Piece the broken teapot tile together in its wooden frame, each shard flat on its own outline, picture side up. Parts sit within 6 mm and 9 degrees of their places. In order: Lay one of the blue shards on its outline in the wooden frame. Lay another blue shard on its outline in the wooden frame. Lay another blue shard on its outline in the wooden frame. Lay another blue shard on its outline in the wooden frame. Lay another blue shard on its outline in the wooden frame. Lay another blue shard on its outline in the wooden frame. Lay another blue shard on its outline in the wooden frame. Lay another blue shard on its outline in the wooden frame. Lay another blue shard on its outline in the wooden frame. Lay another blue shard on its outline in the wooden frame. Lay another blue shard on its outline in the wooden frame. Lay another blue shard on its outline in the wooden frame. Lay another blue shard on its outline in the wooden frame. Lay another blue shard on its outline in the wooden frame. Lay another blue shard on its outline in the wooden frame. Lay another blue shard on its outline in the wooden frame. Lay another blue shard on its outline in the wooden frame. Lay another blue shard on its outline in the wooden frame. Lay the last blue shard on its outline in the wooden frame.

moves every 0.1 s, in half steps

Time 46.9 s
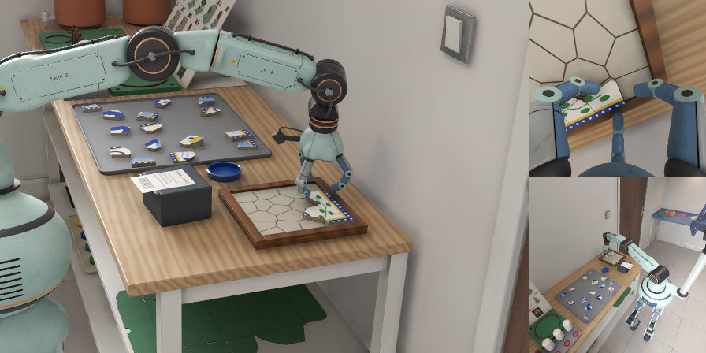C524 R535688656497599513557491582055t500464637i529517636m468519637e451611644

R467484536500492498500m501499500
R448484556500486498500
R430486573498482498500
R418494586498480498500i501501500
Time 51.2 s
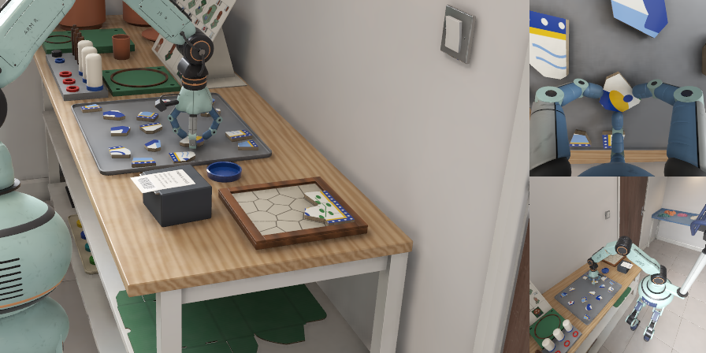C524 R465694730500600508499492600045t500469633i527515633m473515633e407577687

R500488500
R505484493500504500500
R512478483500512500500
R525474467498526502500
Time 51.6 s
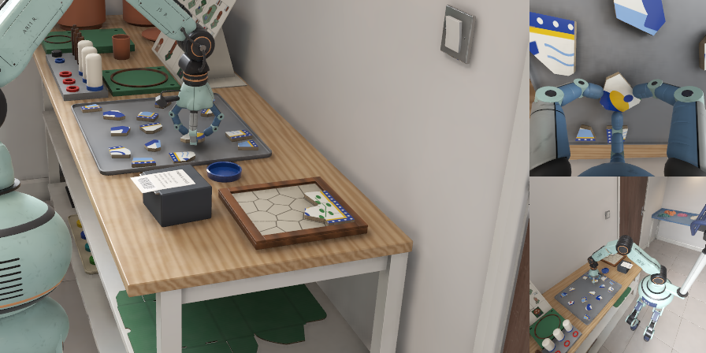C524 R466691728500600509503491600045t500470633i527515633m473515633e407575686

R537472448498538502500
R554478431498552502500
R564486416496562503500
R567494410496566501500
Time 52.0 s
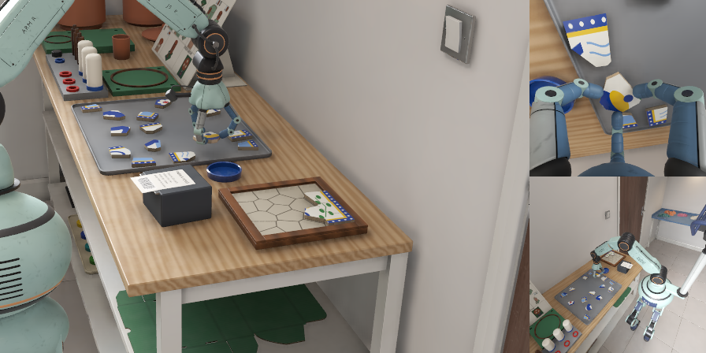C524 R477686714501600506540494592045t500470633i527515633m473514633e411574679

R567500408496568501500t500502499m506499497
R567500408496568501500
R567500410498566500500
R567500410498568498500
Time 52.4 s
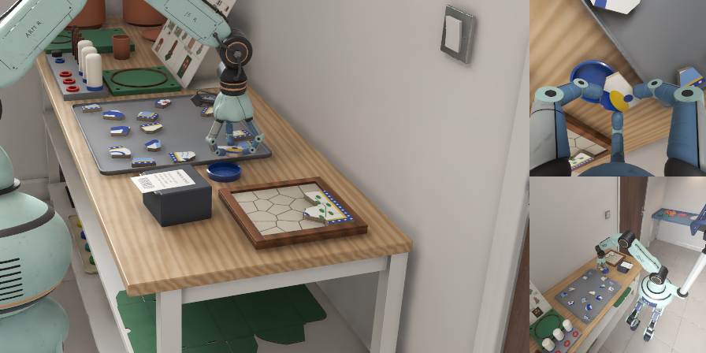C524 R492686693502600503580496560045t500469633i527515633m474515632e420576671

R569500408496568497500
R567500410498566498500
R567500410498568498500
R567500410498568498500
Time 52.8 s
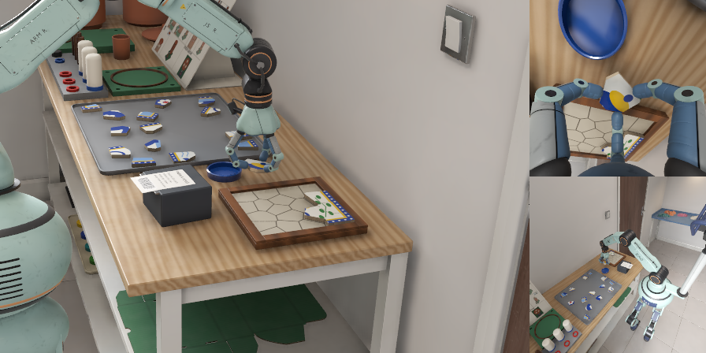C524 R507686673504600500599496512045t500469633i527515633m474515632e429580662

R567500410499566496500
R566502412499566496500
R564504414499564496500i493497496m506500498
R554508429499554496500
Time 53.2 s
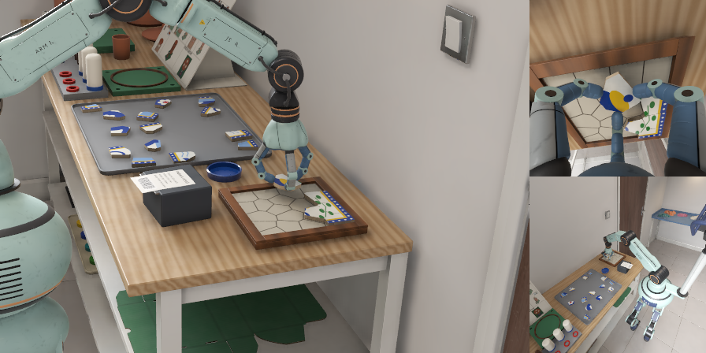C524 R521687653506600497593494463045t500469633i527515633m474515632e438588652

R541508447501542496500
R527508463501528496500t500502500
R515506478499514496500
R507504491498506498500
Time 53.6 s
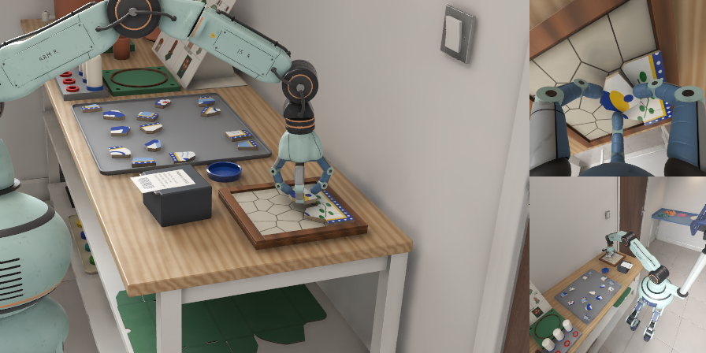C524 R528689644507600496582492443046t500469633i527515633m474515632e442593647

R502500498
hold
hold
R500504502499504496500
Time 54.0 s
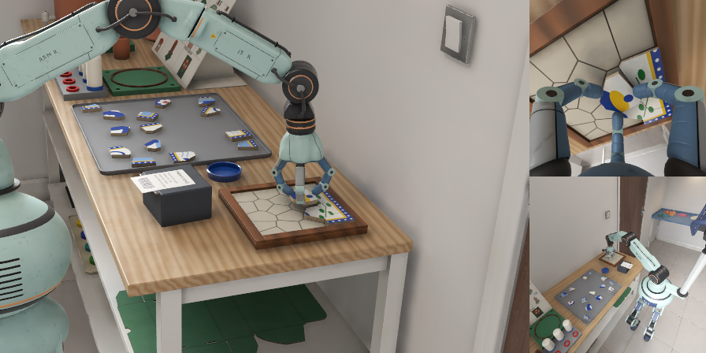C524 R528689644507600495581491442046t500469633i527515633m474515632e443593647

R498508500497508494500
R498510500
R500510500500502500500
R500510500
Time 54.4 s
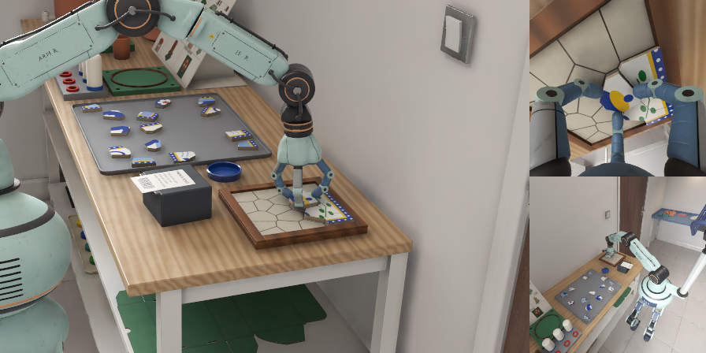C524 R528691644510599494579488439046t500469633i527515633m474515632e442592648

R500506500
Rt500501499
R500500500
hold
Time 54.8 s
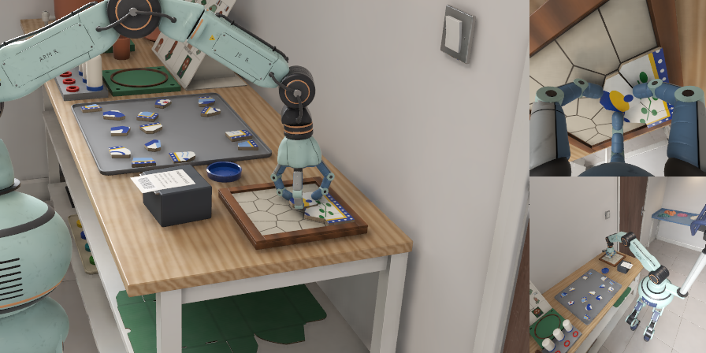C524 R528692644510599494579489439046t500469633i527515633m474515632e442593648

hold
Rt500501500i496499498m503500499
R500498500t500500501i499500500m501500500
R500494500t500498503i502501502m498501501
R500492500t500498503
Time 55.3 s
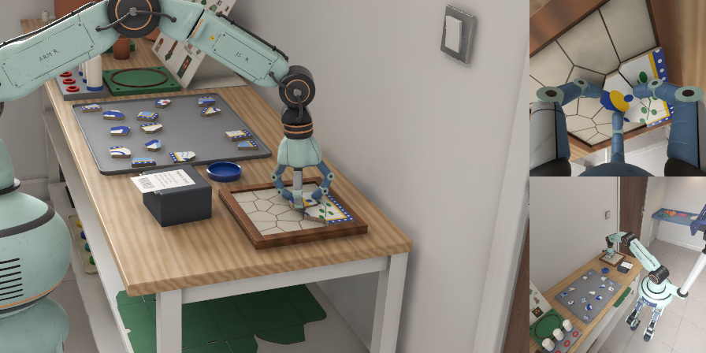C524 R528691644510599494579489439046t500469634i528515633m474515633e442592648

R500490500t500499501i503501503m497502503
R500486502t500499500
R494484511500504500500t500499500i501501501m498501502
R489484525500508502500
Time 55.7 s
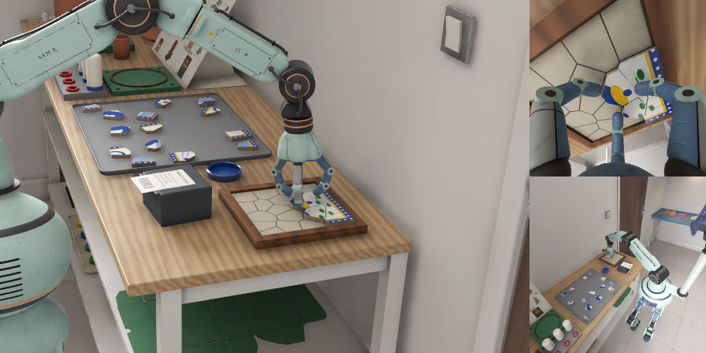C524 R528688645510599494578489438052t500467635i530517636m471517635e441591648

R481484548501514504500t500499500
R473484569501520504500t500499500
R461488594501526506500
R455492611501530506500
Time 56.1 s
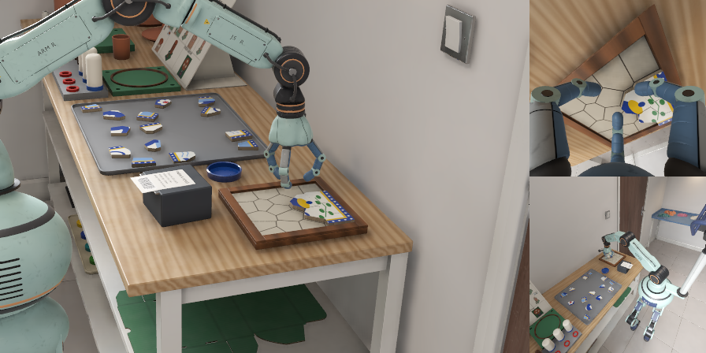C524 R522685660506600494568491427053t500466636i530517636m470517636e438588656

R452498617499534506500
R452500617499534508500
R452500619501534508500
R454500617501534508500
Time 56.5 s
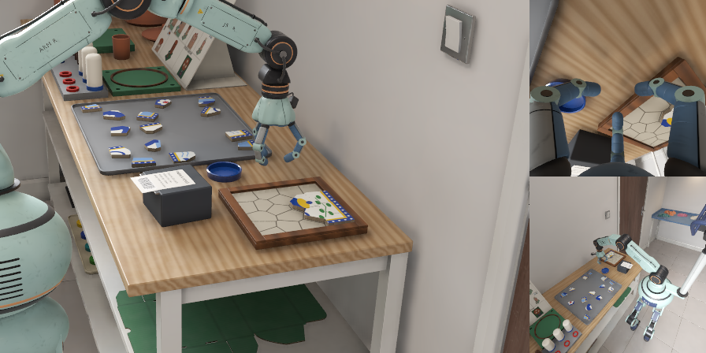C524 R512685682500600492551493414053t500466636i530517636m470517636e433589669

R452500619499534508500
R452500619497534508500
R452502619497536508500
R454504615497534506500
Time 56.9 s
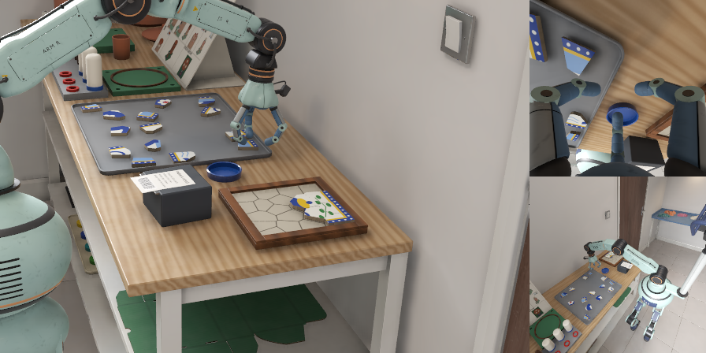C524 R500685712491599491524494403053t500466636i530517636m470517636e431596681

R454506615497532506500
R455512609497532506500
R464522590497528506500
R473526569497520506500
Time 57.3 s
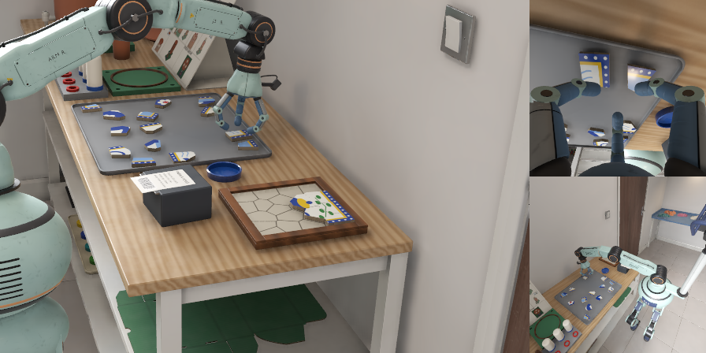C524 R490687735485599491501491400053t500466636i530517636m470517636e430609691

R482524544499512504500
R491520523500508502500
R497518510
R499518504
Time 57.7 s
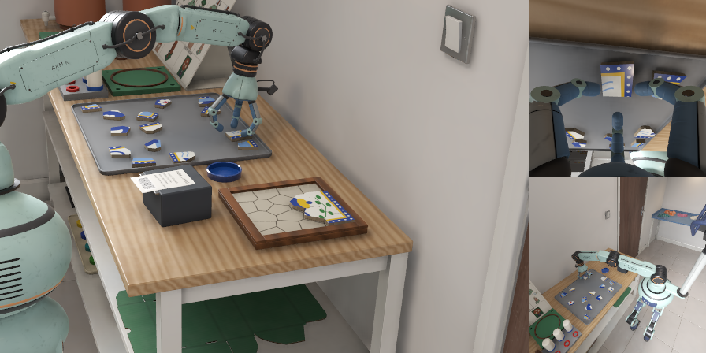C524 R488692741483598491494490401053t500466636i530517636m470517636e431618694

R500514500
R500510500
hold
hold
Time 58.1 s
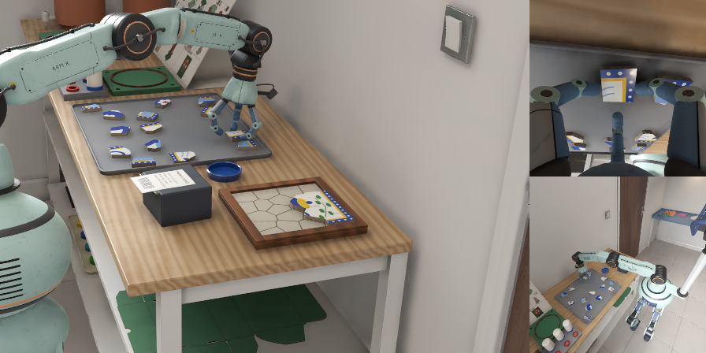C524 R488694741483598491495490401053t500466636i530517636m470517636e431619694

hold
R502500500
R502502500
hold
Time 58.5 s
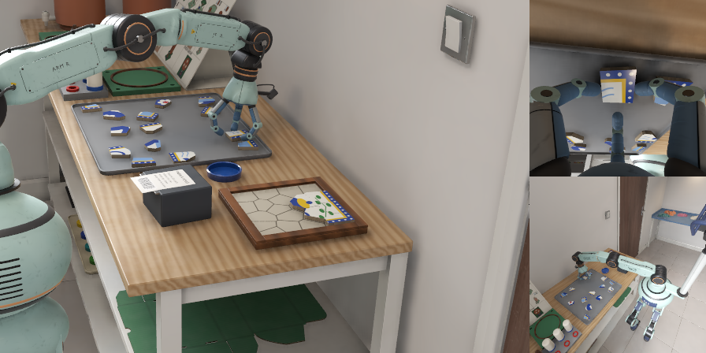C524 R488694741483598491495490401053t500466636i530517636m470517636e431619694

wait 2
Rt500505497i496498497m504498497
hold
Ri496498497
Rt500497501i501501500m503498499
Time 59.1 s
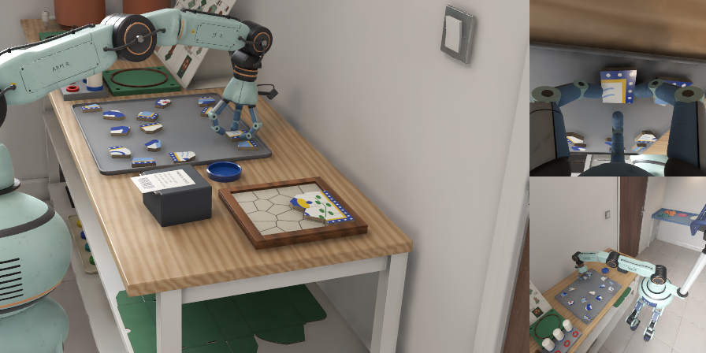C524 R488695741483598491495490401046t500469633i528516634m474515633e431619694

Rt500498501i500499499m502499499
Rt500501501i497497499m504498498
R500498500t500505498i494496496m506497497
R500494500i493496497m506497498
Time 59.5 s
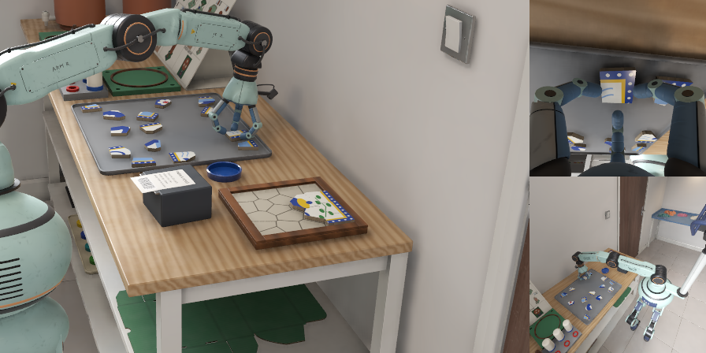C524 R488694741483598491495490401044t500468635i527516633m477513631e431619694

R502488500t500506496i493495496m505497498
R502484500i494494497
R503480494500498500500i495493497
R506478487500492500500m501499500
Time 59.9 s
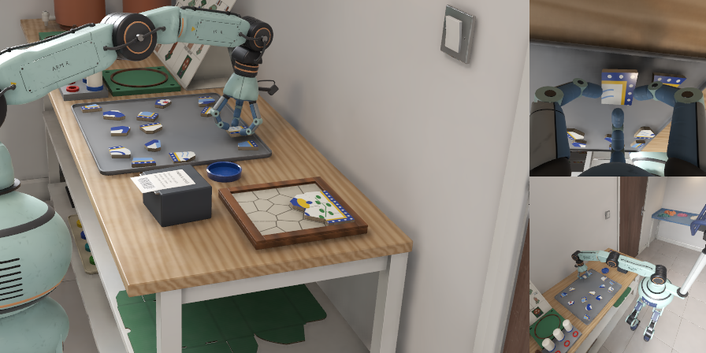C524 R488691741483598491495490401040t500468633i525518633m482511629e431618693

R516478468502484498500i495492497
R531476446502474498500
R545478423502462498500
R555486402503450496500
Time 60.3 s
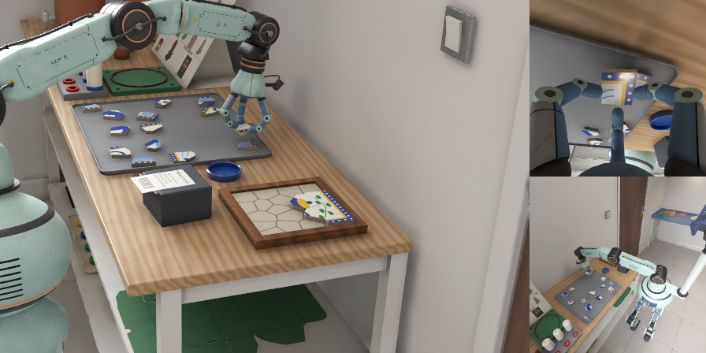C524 R495686730486598490515492401039t500468633i525518633m483510629e432610689

R563494389503446496500
R565498388503444496500
R565500388500442498500
R563498389498442498500i495491496
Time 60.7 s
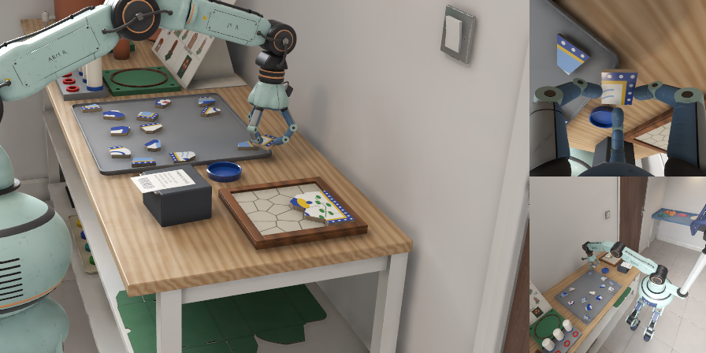C524 R509686705493599487554493416039t500468633i525518633m483510629e436603678

R565500388498442498500
R565500388498444498500
R563502389496444499500
R563502391496444499500
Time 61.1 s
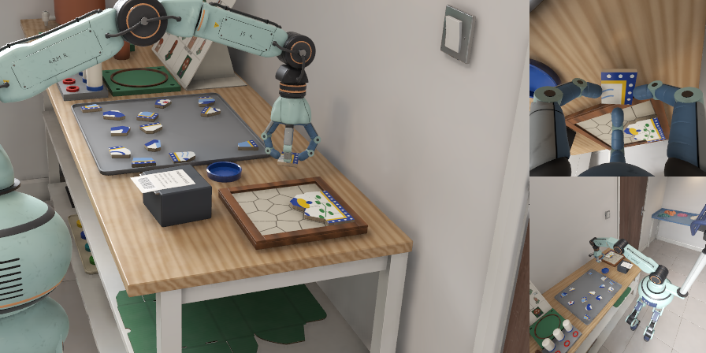C524 R523686681500599485584492446039t500468633i526517633m483510629e442603667

R558504401496450499500
R545508419494460499500
R532508444496470499500
R521508464498480500500
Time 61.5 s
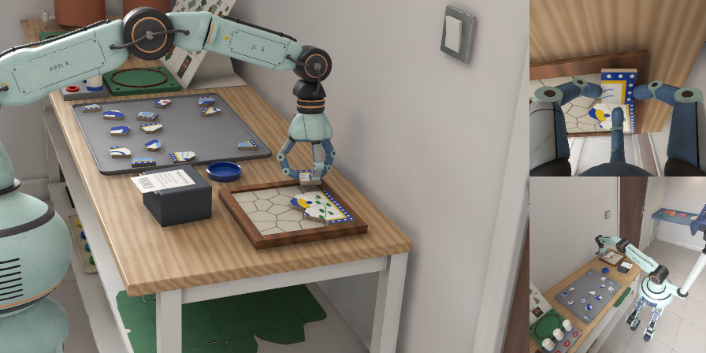C524 R534687662505598483596491475039t500468633i526517633m483510629e447607658

R510506483498490498500
R505504495
Ri496491496
R500500500
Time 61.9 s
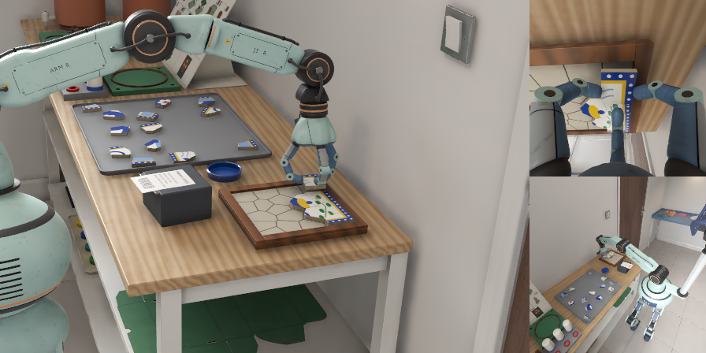C524 R535688660506598482597490480039t500468633i526517633m483510629e447608657

hold
R500502502500498500500
R500506502502492500500
R500510502502490498500
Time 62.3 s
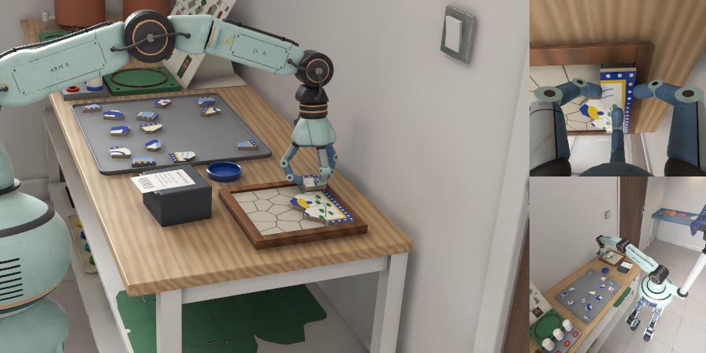C524 R535689660507598483598490482040t500468633i527516633m483510629e447607657

R502512502
R500514502
R500510500
R500504500
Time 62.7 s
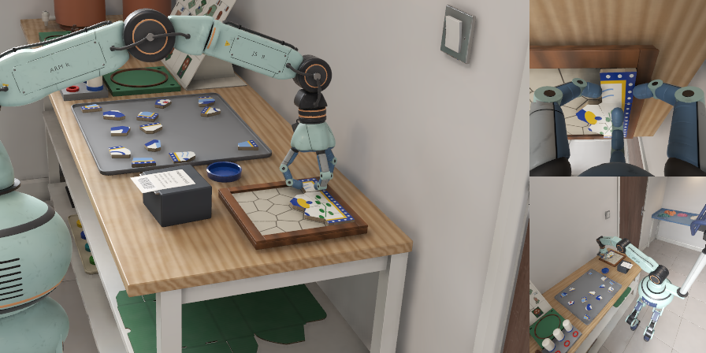C524 R535691660508598484598489484040t500468633i527516633m483510629e447607657

hold
hold
R502500500
hold
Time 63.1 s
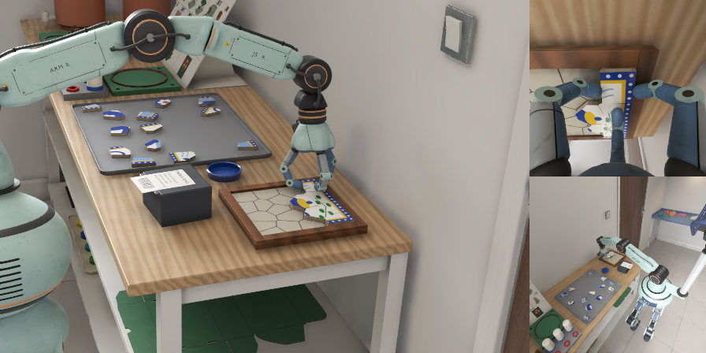C524 R536691660508598484598489484040t500468633i527516633m483510629e447608657

R500500500500498500500
hold
hold
R500500500498504500500
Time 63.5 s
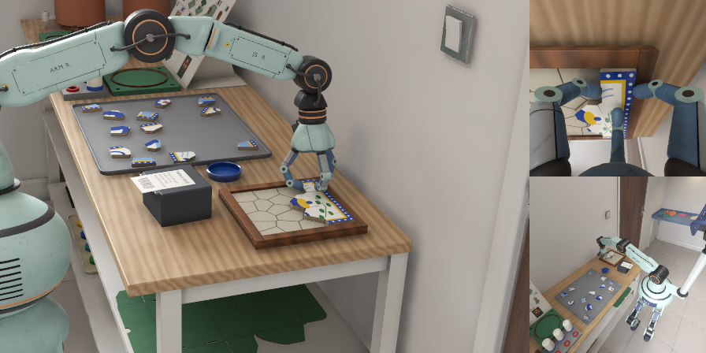C524 R536691660508598484598489485040t500468633i527516633m483510629e447607657

R500500500498506500500
R500500500498504500500
hold
hold
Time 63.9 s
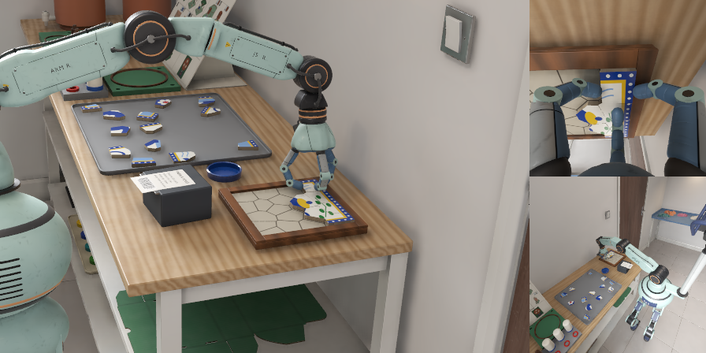C524 R536692660508598482598489482040t500468633i527516633m483510629e447608657

Rt500504499i495494497
R500498500t500501499i498498499
R500496500t500499501i501501500m499501500
R500492500t500497504i503502503m497502500
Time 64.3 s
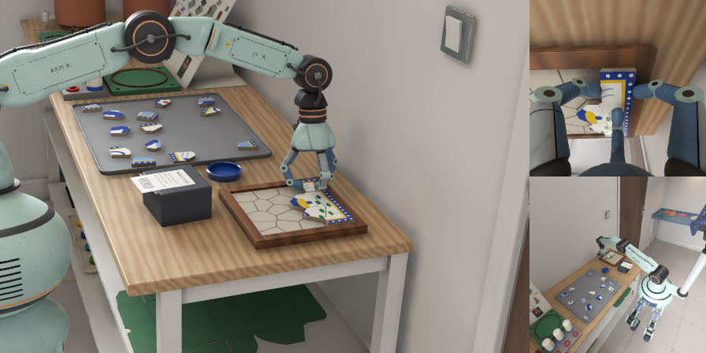C524 R536691660508598482598489482041t500467634i527516633m482510630e447608657

R500488500t500496505i504502504
R498486500t500499501i502501502m491505504
R489486505500498500500t500501498m491505505
R476486513502494502500
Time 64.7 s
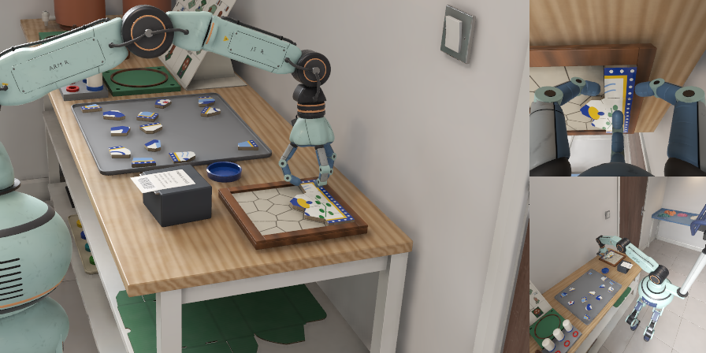C524 R534688661508598482598489484050t500465636i530518635m474515633e446605658

R456482526504486503500m495503503
R437484536504480503500
R415488549505476505500
R397494559507472505500
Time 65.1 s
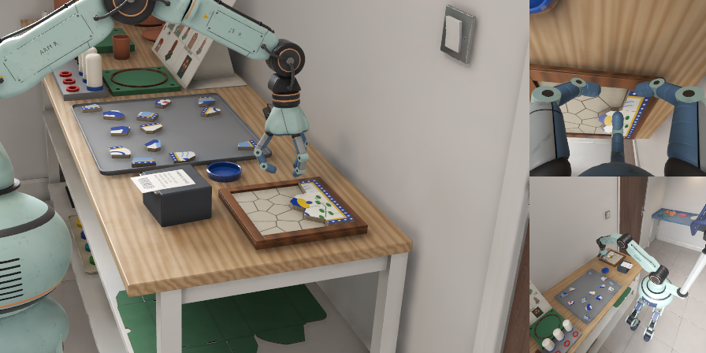C524 R519685670508599487600492499052t500466635i529518635m471517635e437590662

R391498560507468505500
R391498558507468505500
R391500560507468505500
R391500562507468505500
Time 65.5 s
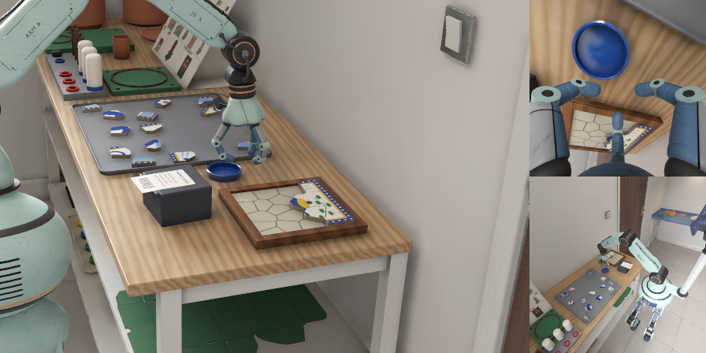C524 R498685682509599494598493520052t500466635i529518635m471517635e421575669

R391502562508468503500
R393502560506470503500
R395506559506470503500
R402514555508470503500
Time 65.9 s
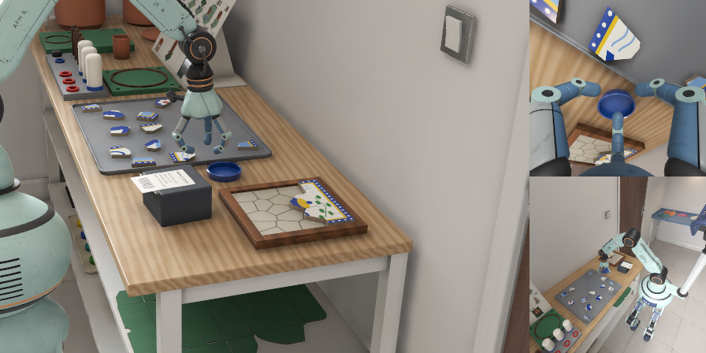C524 R474685696508600500590492542052t500466635i529518635m471517635e406566673

R419522546506476501500
R439526536504482501500
R461524523504488503500
R478518511
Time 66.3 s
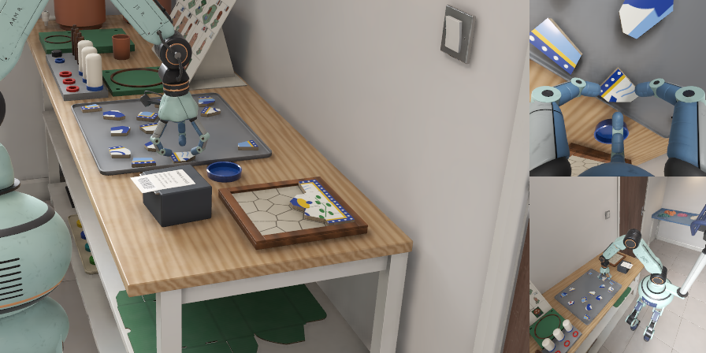C524 R459691704507600505583491555052t500466635i529518635m471517635e399565677

R491510505502498500500
hold
hold
hold
R502502498
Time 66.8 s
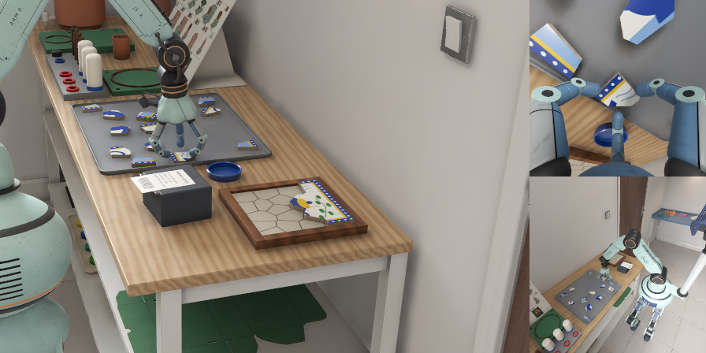C524 R458692705507600506583491556052t500466635i529518635m471517635e399565677

R502506498
R500512500
R500514500
R500512500
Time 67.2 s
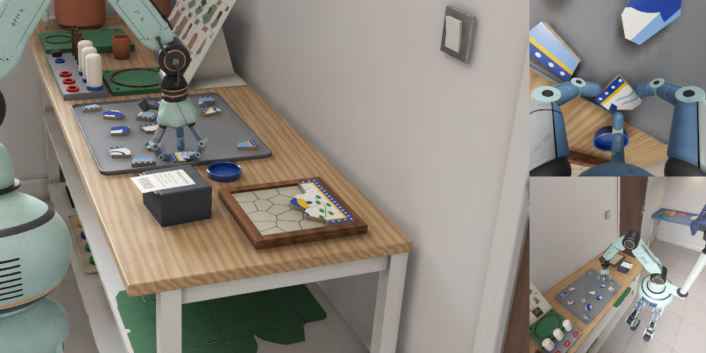C524 R459694704507600506583491556052t500466635i529518635m471517635e400566678

R500508500
R500504500
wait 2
Rt500506498i496497497m504498497
hold
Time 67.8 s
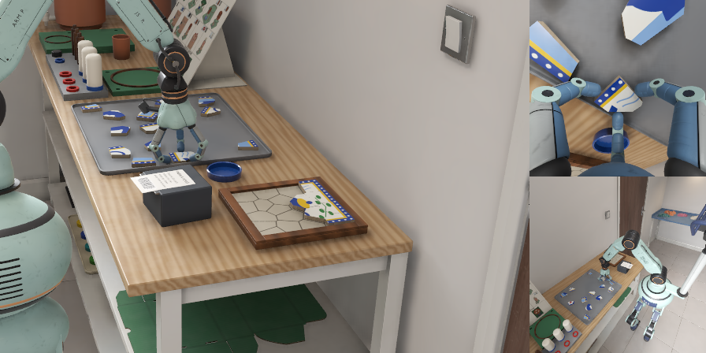C524 R459695704507600506583491556051t500467634i529517635m471517635e401566678

Ri496497498
Rt500501499i496498499m503498499
Rt500497501i499500500m501499500
Rt500498501i497498498m504498498
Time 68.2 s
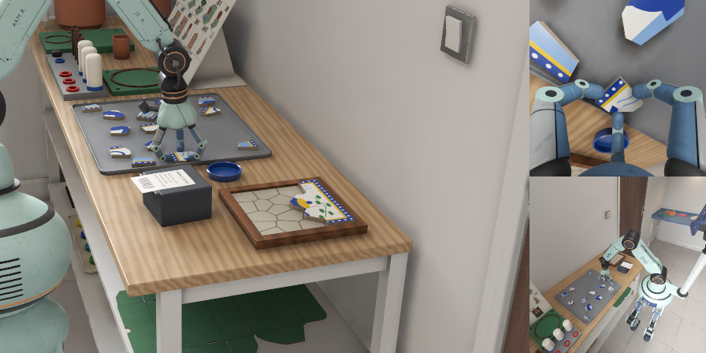C524 R459695704507600506583491556044t500471633i526515633m474515633e401566678

Rt500501500i495497497m506497497
R500496500
R500492500i494498498m506497498
R500488500t500502499
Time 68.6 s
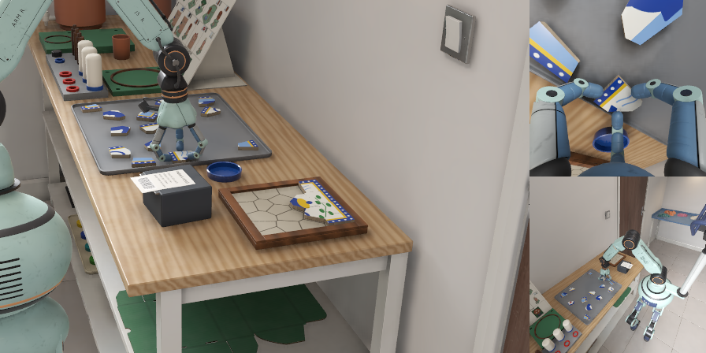C524 R459694704507600506583491556044t500469634i526514632m474514632e400566678

R502484500
R509482495500504500500
R516480488500512502500
R533476478500524502500
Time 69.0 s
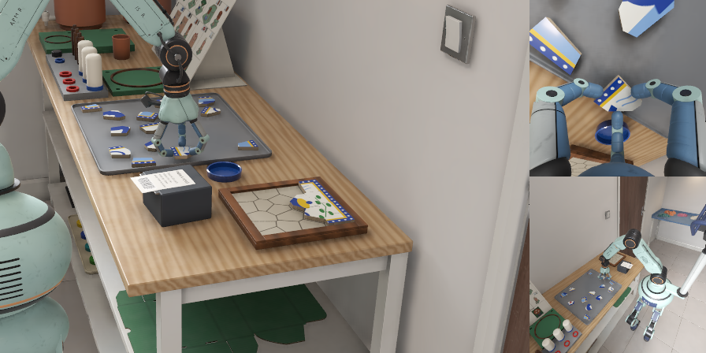C524 R460691704507600505584491554043t500469634i526514633m474514633e400565676

R551474466500536502500
R569482453500548502500
R584490445498558502500
R589496441498562502500
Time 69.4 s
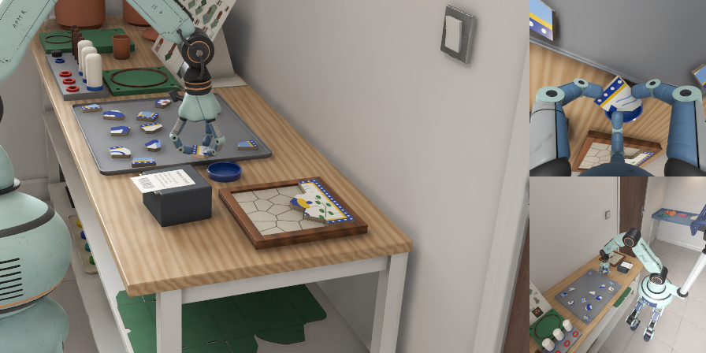C524 R475686694507600502598493520043t500469634i526514633m474514633e407567672

R589498441500562502500
R589500441500562500500
R591500440498562500500
R589500441498562500500
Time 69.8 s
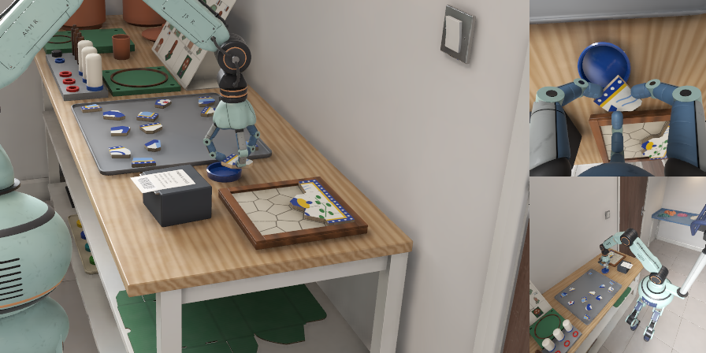C524 R494686680505600499596494473043t500469634i526514633m474514633e420574667

R589502441498562498500
R588504443497560496500m507498497
R584504445497558496500
R569508455498550498500
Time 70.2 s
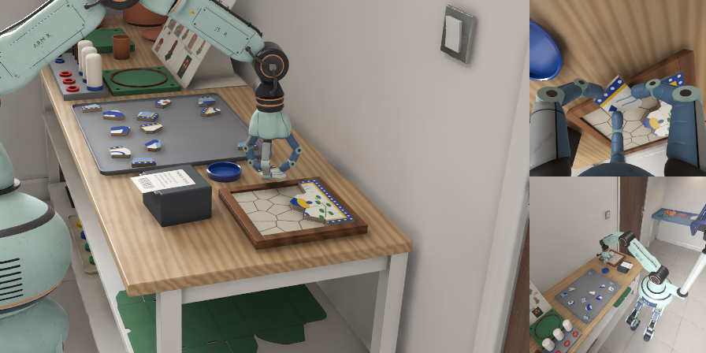C524 R514687667505600495574493433043t500469634i526514633m475514633e433584660

R555510463498538498500i493499497
R537508477499524496500
R522506487501514496500
R509502495500506498500
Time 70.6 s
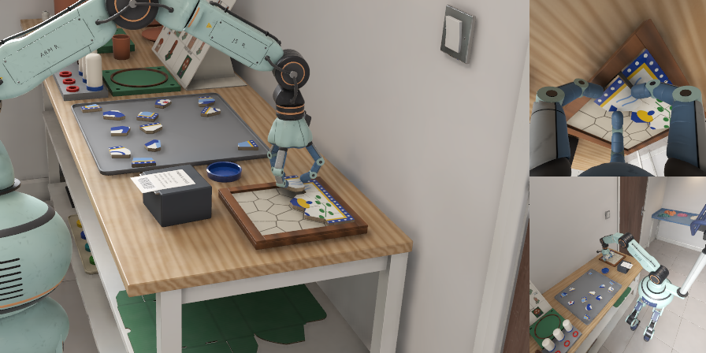C524 R523689662505600493558491419043t500469634i526514633m475514633e439592657

hold
R500500500
hold
hold
R500502500498502500500
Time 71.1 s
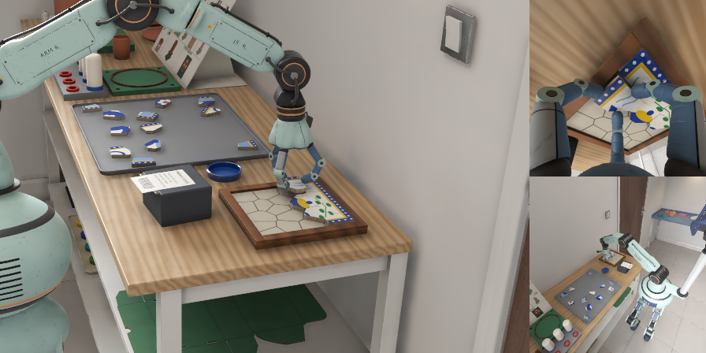C524 R523689661505600493557491418043t500469634i526514633m475514633e440592657

R500506500496502497500
R500510500
R500510500
R500510500
